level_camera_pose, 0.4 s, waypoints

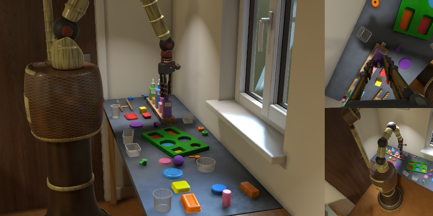R 21 688 2315, -1 100 0, -66 0 -75, 31. Camera 1633, 0 32 95, 100 0 0
R505672829499600500434500425031

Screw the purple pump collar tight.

R505672829499600499401499510025
